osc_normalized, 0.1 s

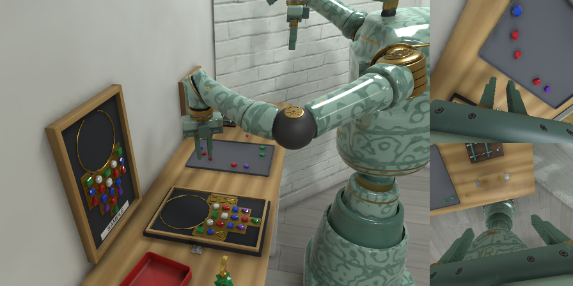R 333 -100 301, 0 0 -100, 0 -100 0, 110. L 551 296 60, -1 0 -100, -92 -39 1, 21. Base. Camera 301 1080 558, 23 -84 -49, -97 -25 -4

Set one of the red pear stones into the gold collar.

[0.000, 0.000, 0.000, 0.000, 0.000, 0.000, -1.00, 0.036, -0.124, -0.026, 0.003, -0.003, -0.107, 0.62, 0.000, 0.000, 0.000]
